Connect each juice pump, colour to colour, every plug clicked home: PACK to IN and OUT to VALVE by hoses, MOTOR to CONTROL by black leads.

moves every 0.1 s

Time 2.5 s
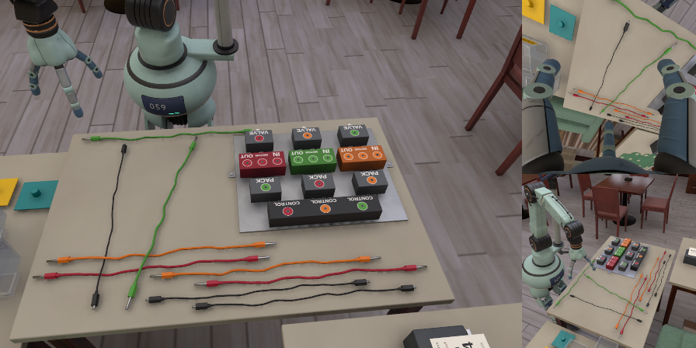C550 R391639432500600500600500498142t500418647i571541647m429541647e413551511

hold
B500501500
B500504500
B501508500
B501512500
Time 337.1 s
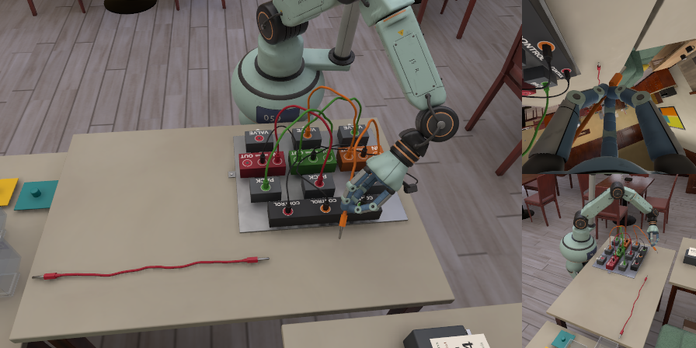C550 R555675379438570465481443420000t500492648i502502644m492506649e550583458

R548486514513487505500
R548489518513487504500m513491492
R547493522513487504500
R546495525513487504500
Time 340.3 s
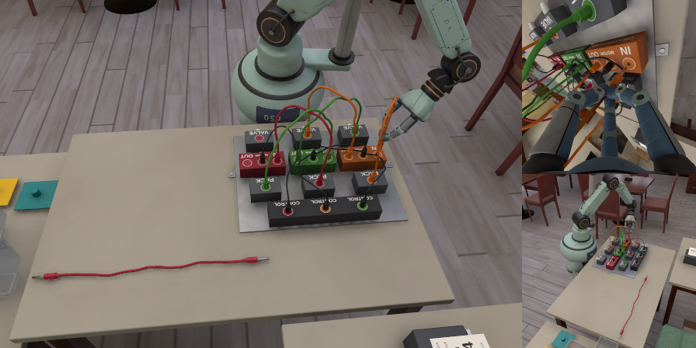C550 R589687449441577478563528428000t500492648i502502644m492506649e571576484

R500504500
R500504500
R500503500
R500504500t500513493i494495496m516489490
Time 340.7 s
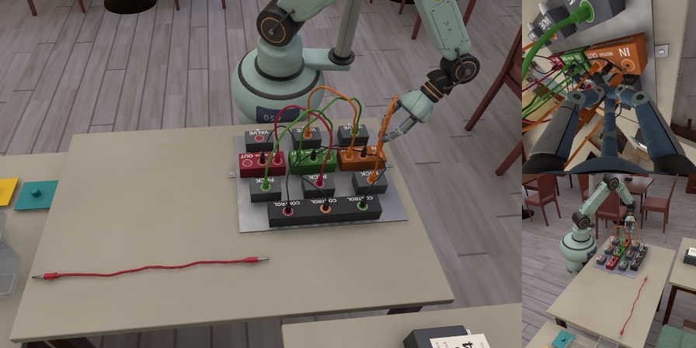C550 R589688449441577478563528428000t500492648i502502644m492506649e571577484

R500506500t500515492i492494494m518488488
R500507499t500513493i494496496m515490490
R500509499t500510495i498498499m511493493
R499511499
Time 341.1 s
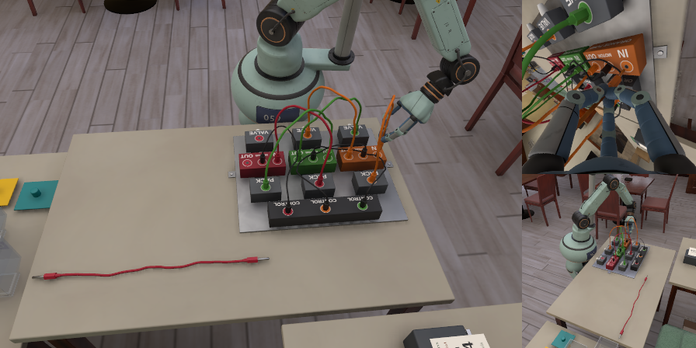C550 R590689449441577477563528428000t500491648i501501643m491504648e572577484

Rm512494494
hold
Rt500511495
hold
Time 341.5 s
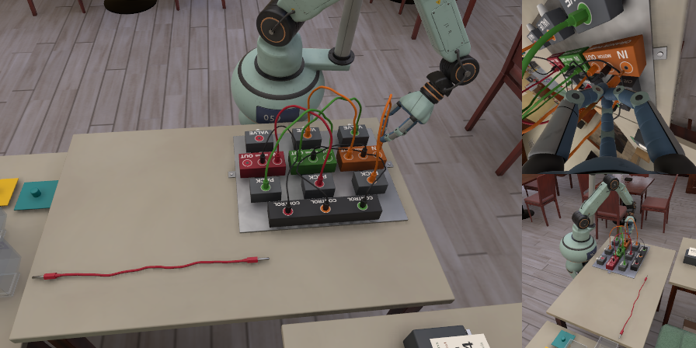C550 R590689449440577477563528428000t500490649i500500642m489502648e572578484

hold
hold
hold
hold
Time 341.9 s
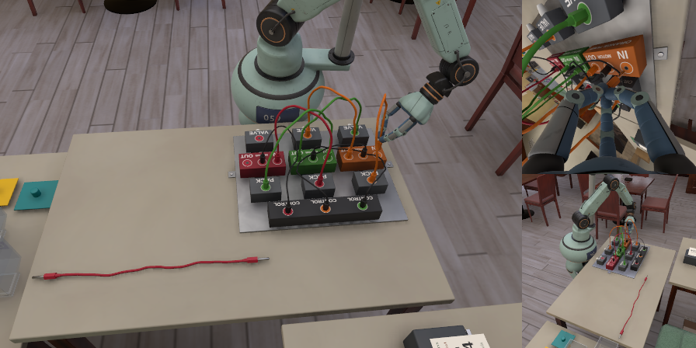C550 R590690449440577477563528428000t500490649i500501643m488501648e573578483

R500502499
R500497499
R500493499
R500491500
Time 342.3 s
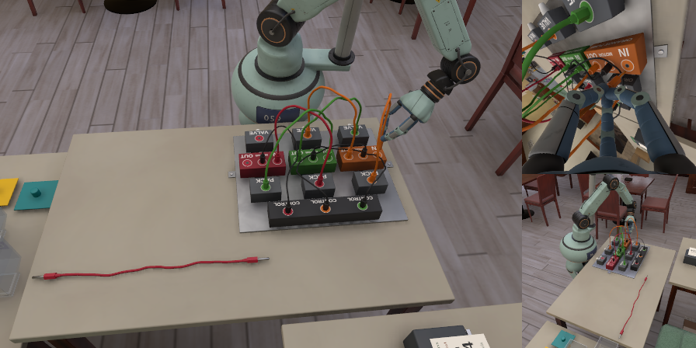C550 R590688449441577478563528428000t500491649i500502643m489502648e571577484

R500493501
hold
hold
hold
hold
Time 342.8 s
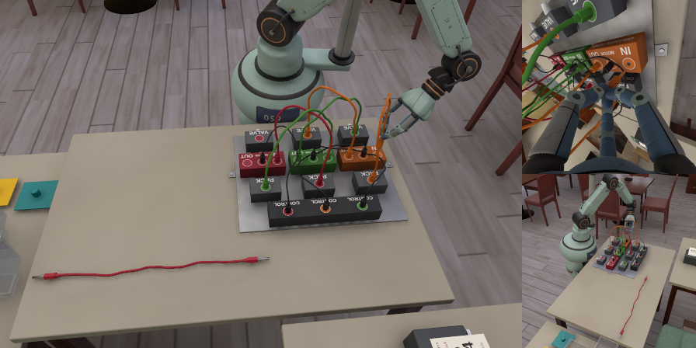C550 R590686449441577478564528428000t500491649i500502643m489502648e571576484

hold
R501500499505500500500
R502501497511500500500
R502502496513500499500
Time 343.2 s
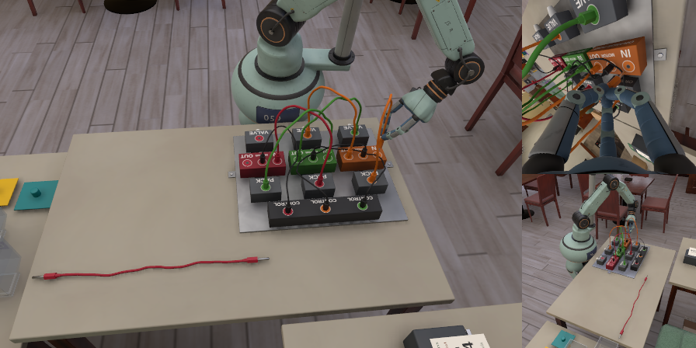C550 R590687449441579486564535431000t500491649i500502643m489502648e570577483

R503502497512500499500
R501503499
R500504500502500500500
R500504500
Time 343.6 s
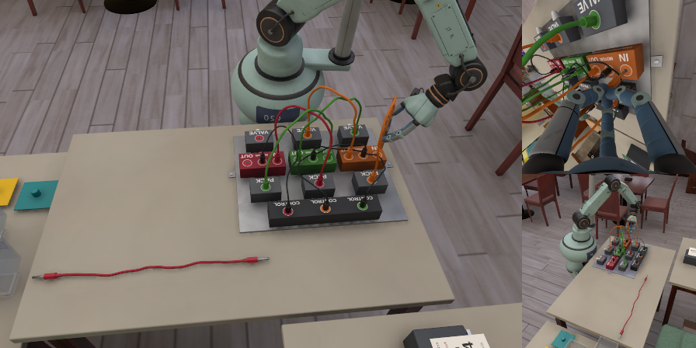C550 R591688448441581493564540434000t500491649i500502643m489502648e570578480

R500503500
R500502500
R500502500
R500503500
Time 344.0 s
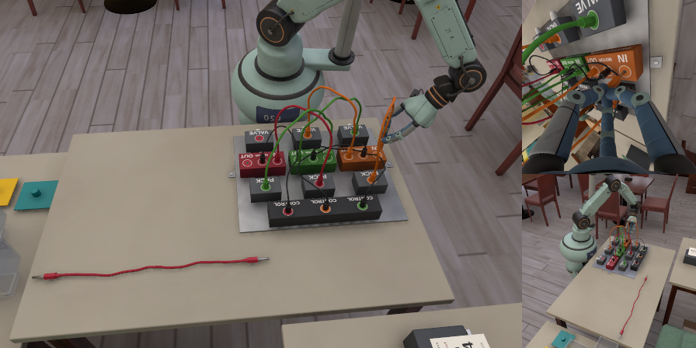C550 R591689448441581493564540434000t500491649i500502643m489502648e571579480

R500503500
R500502500
hold
hold
R500502500
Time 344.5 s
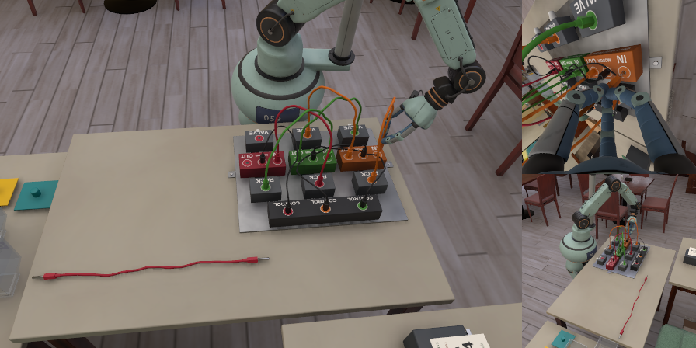C550 R591690448441581493564540434000t500491649i500502643m489502648e571579479

R500505500
R500506500
R500505500
hold
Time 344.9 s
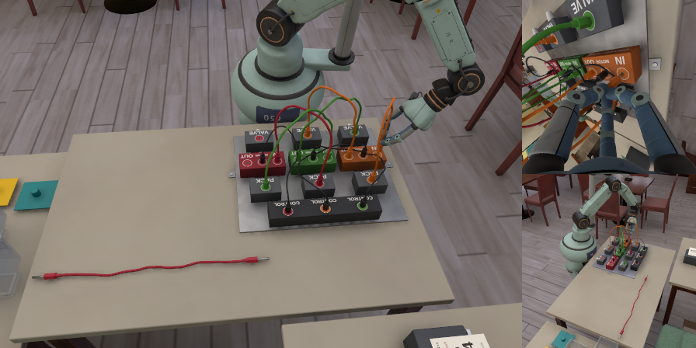C550 R591691448441581493564540434000t500491649i500502643m489502648e572580479

hold
R498501500501499493500
R497500500502499486500t500506496i503500501m510498495
R495499499502500483500t500499497i509503502m502503497
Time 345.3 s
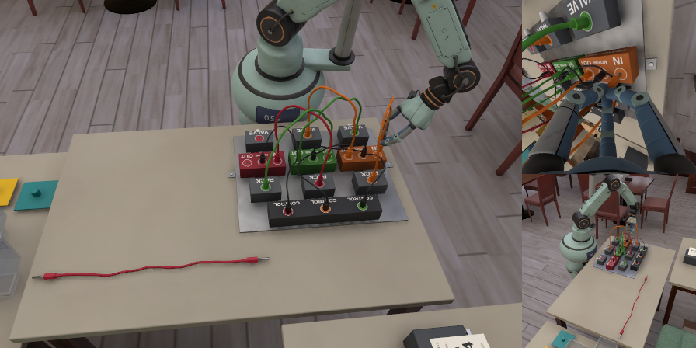C550 R591691448450586493568535435000t500491649i501502643m489502648e568576480

R496500499502500483500t500494498i513505503m497505498
R496500499502500483500t500493499i511505503m497506499
R495500499502500483500t500493500m497504500
R495500499503500483500t500495500i503502501
